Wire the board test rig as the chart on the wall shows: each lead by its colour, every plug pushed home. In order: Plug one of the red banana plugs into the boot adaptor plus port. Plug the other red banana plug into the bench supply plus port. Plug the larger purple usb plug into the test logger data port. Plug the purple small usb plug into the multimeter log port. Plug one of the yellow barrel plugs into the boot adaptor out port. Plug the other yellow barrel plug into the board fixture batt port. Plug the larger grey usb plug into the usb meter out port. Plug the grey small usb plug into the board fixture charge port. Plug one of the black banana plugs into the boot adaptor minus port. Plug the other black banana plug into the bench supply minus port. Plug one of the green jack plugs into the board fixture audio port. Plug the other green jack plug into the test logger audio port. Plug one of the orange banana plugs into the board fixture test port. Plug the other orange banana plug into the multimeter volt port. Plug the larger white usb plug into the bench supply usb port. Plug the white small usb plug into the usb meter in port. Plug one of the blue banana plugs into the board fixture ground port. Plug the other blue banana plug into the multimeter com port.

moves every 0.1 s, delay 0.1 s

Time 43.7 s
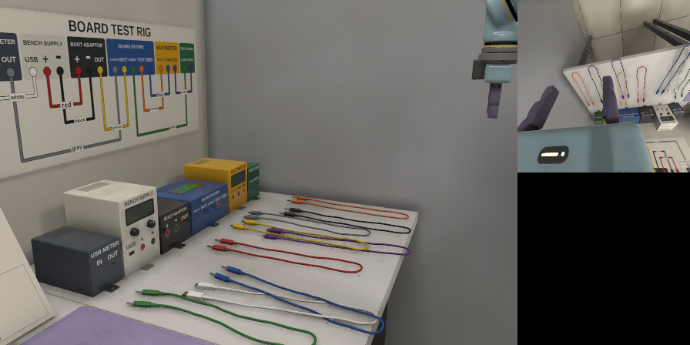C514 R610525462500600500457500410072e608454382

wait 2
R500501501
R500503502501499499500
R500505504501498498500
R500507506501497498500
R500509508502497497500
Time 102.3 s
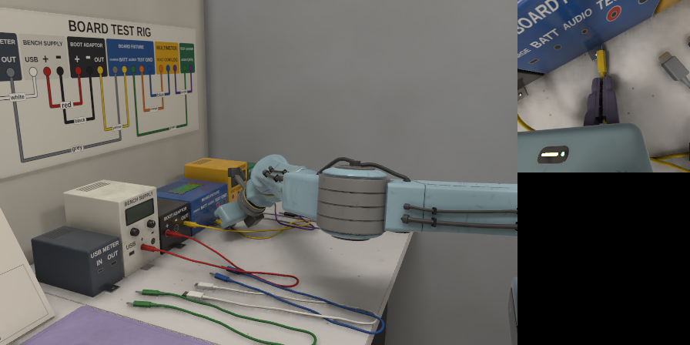C514 R482595504446571546564499577002e533547403

R506500494499489500500
R506500494499494500500
R504501496
hold
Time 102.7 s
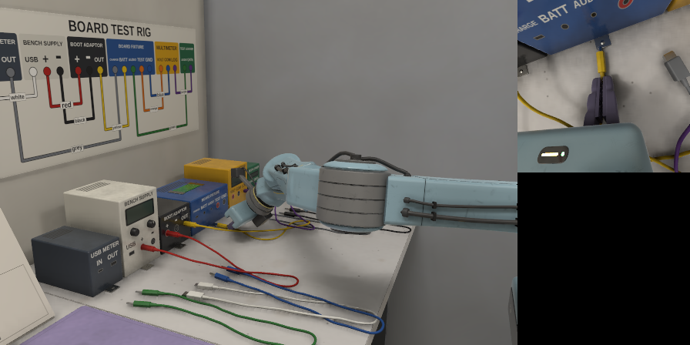C514 R484595502440571537553500585002e533545404

hold
hold
R500500500500500500510
R500500500500500500509
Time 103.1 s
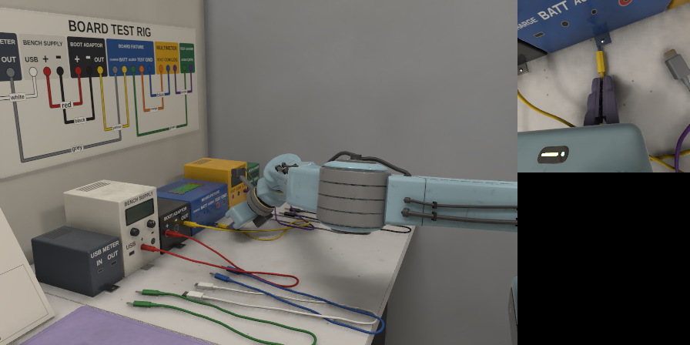C514 R484595501440571537553500585004e533545404

hold
hold
hold
R501500502
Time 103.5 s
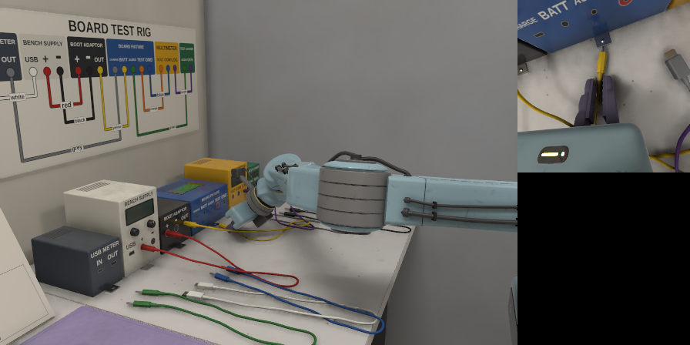C514 R484595501440571537553500585011e533545404

R501500503
R501500502
hold
hold
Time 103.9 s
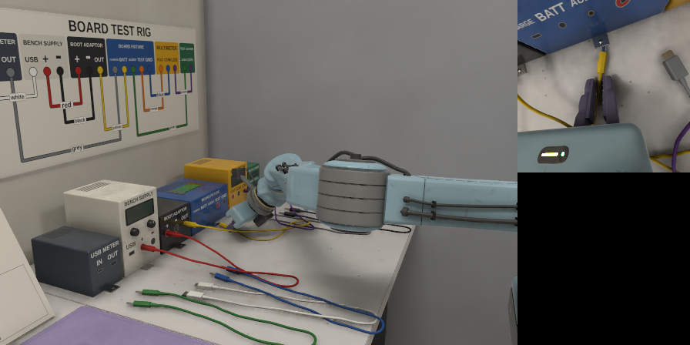C514 R485595502440571537553500585011e533545405

hold
R500500500500500500510
hold
hold
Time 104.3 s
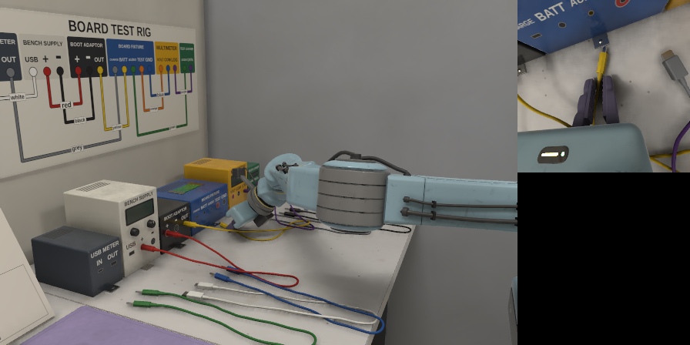C514 R485595502440571537553500585016e533545405

hold
R500500500500502500500
R500500501500507500500
R500500501500511500500
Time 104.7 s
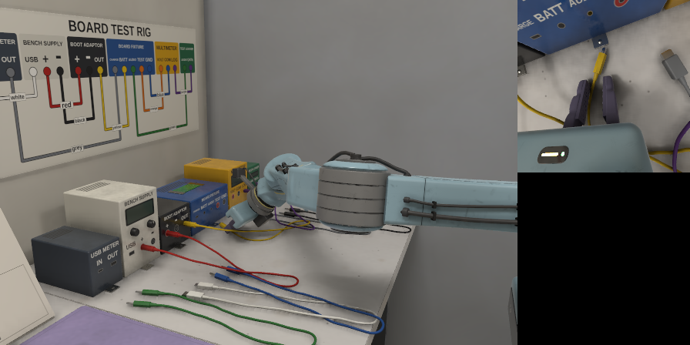C514 R485595502441571539555500583021e533545404

R500500501500513500500
R500500502501513500500
R500500502501513500500
R498500503500511500500
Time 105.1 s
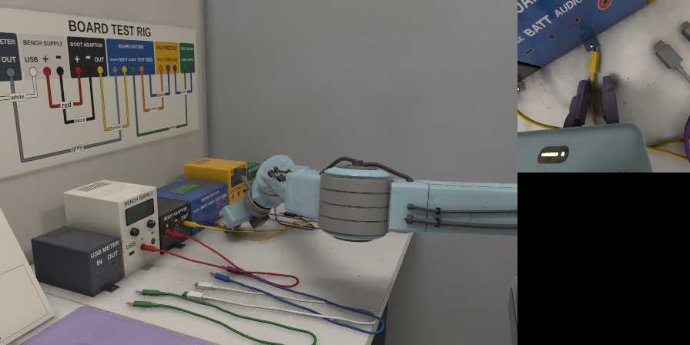C514 R485595503451571551572500570021e533547400

R495500506
R494500508
R493500507
R494500506
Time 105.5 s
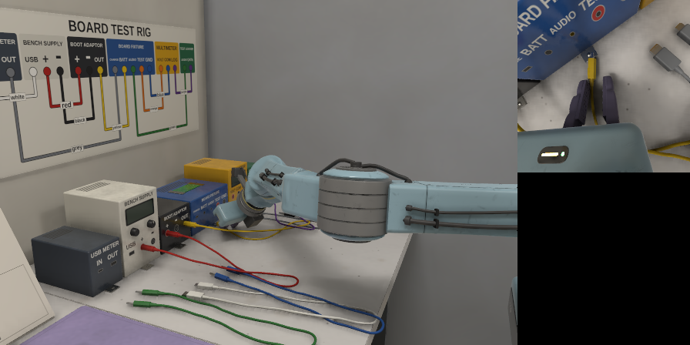C514 R482595506453571553575500566021e533547403

hold
hold
R500500499500500500479
Re500505498
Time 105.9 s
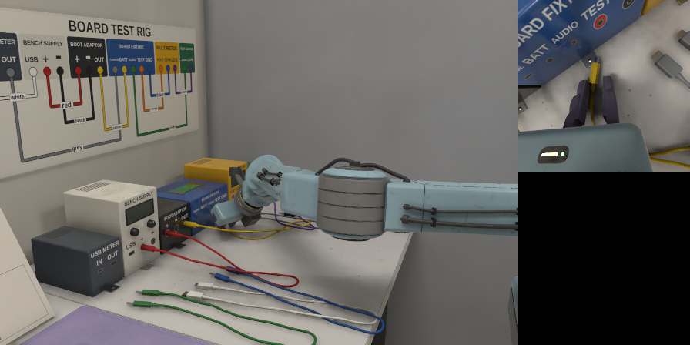C514 R482595507453571553575500566019e533547404

hold
R500500500
hold
hold
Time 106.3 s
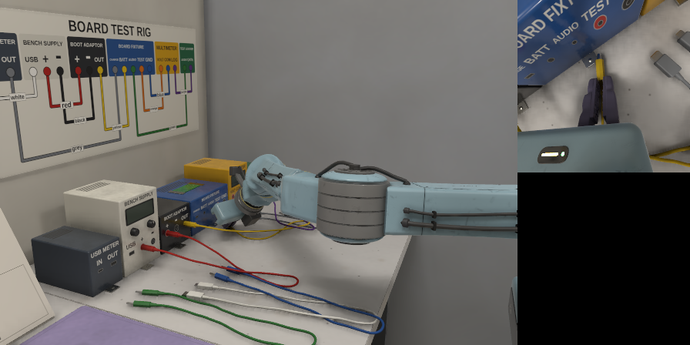C514 R482595507453571553575500566004e533548403

hold
hold
R500502501500500500515
hold
hold
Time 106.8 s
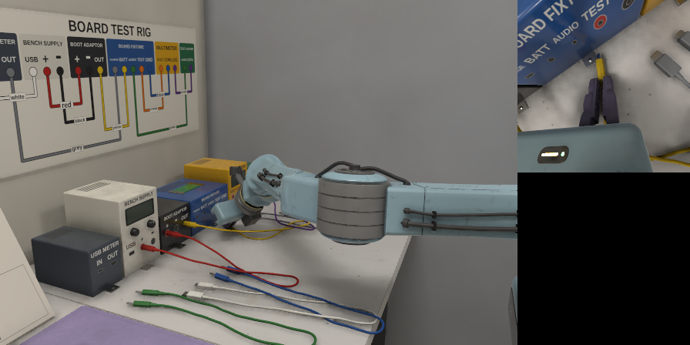C514 R482595507453570553575500566011e533548403

R499501500
R500501501
R501501502
R502501503
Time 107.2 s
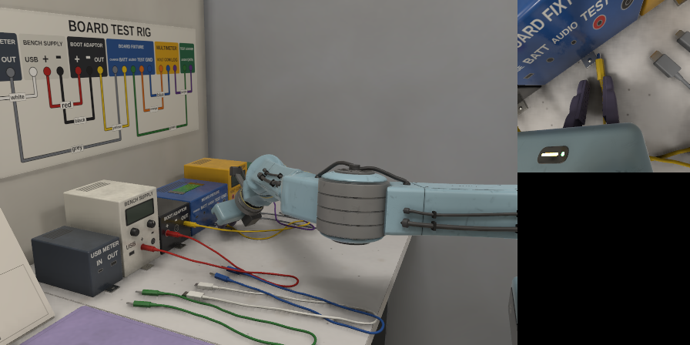C514 R482595507453570553575500566021e533548403

hold
hold
hold
R502500501500503500500
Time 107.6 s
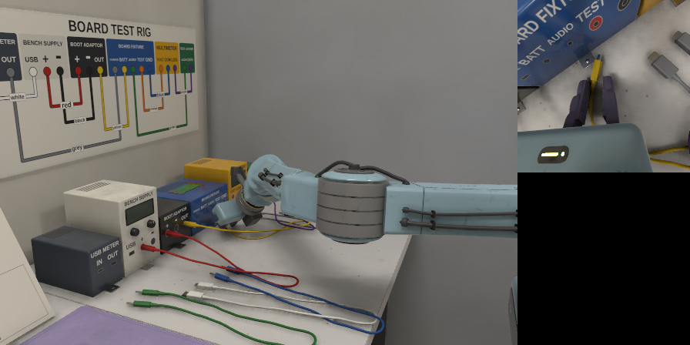C514 R482595507453571553575500566021e533548404

R503500503500506500500
R500500504500505500500
R497500506
R495500507
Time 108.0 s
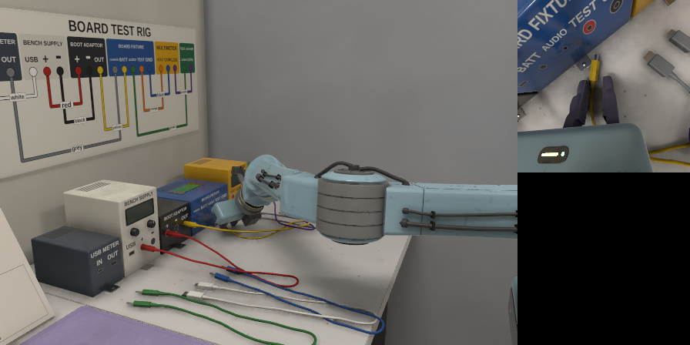C514 R483595509456571556579500561021e533549404

R495500507
hold
R499500501
hold
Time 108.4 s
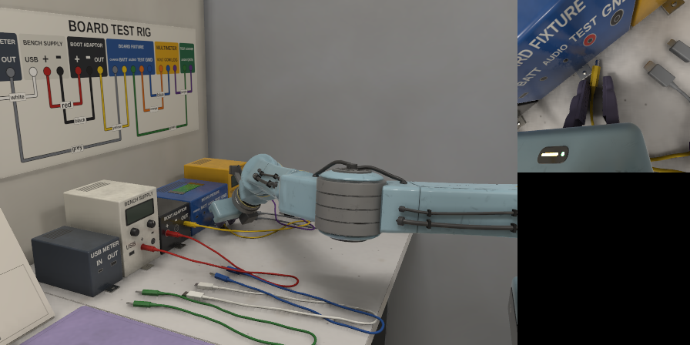C514 R481595511457571556579500561021e533549407

hold
hold
R497500502500504500500
R494500503500508500500
R495500503500507500500
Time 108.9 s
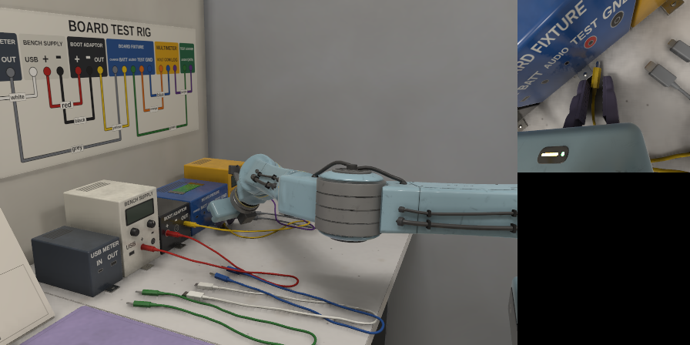C514 R480595512460571558583500557021e533550408

hold
hold
hold
R500500500500500500479
hold
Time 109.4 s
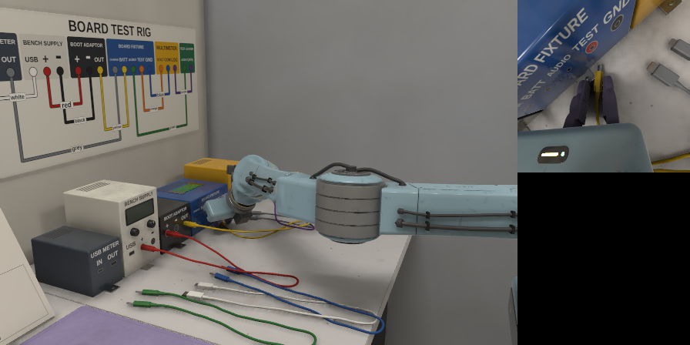C514 R479595512461571559584500554021e533550408

hold
hold
hold
hold
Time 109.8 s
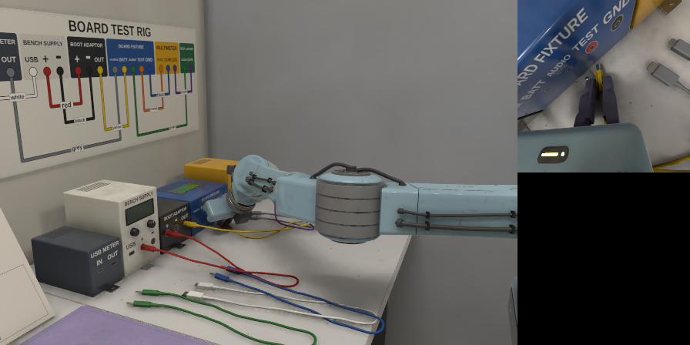C514 R479595512462571559584500554011e533550408

hold
hold
R504492498
R508484496500499500500
R509479494500493500500
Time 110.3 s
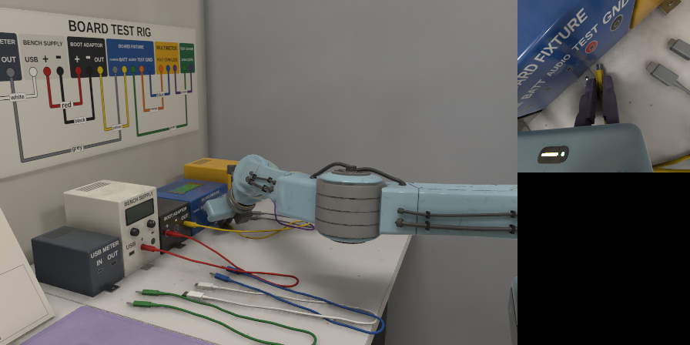C514 R480594512462571559584500554010e533549408

R510480494500488499500
R510479492500485499500
R508480489500483500500e503477497
R504484484500483500500e503482494
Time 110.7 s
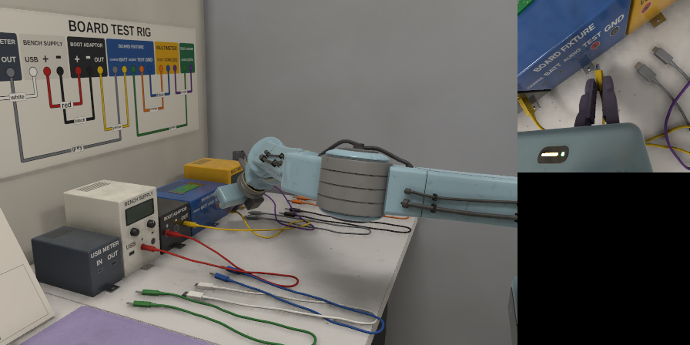C514 R484585509453571553574499567010e534539405

R500490480499483500500e503485494
R495501481499484500500
R491510486500486500500
R490514492500489500500
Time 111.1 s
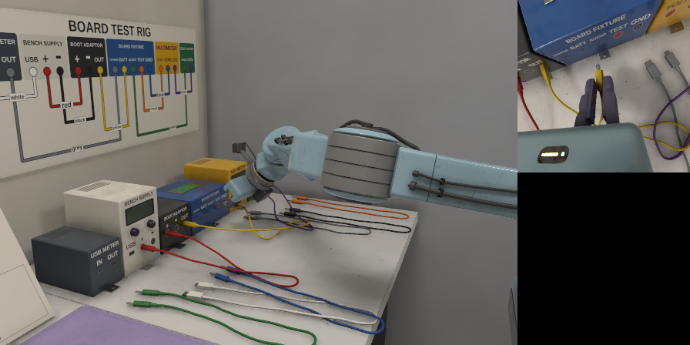C514 R484581500440571538553500585010e535534403

R492512497500491500500
R495508501500495500500
R497505501
hold
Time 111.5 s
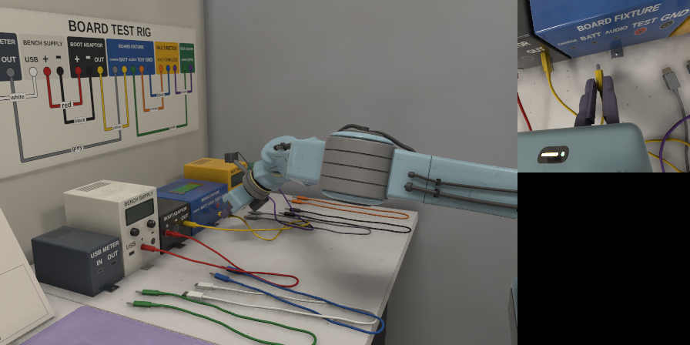C514 R481586499437571531544499590010e534535406

hold
hold
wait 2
R494500503500499500500
R487500506500498500500
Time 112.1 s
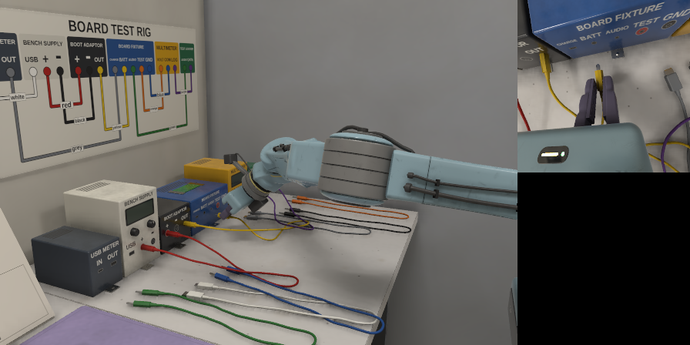C514 R480586499436571531544500590010e534535406

R486501507
R489500506
R491500505
R492500504
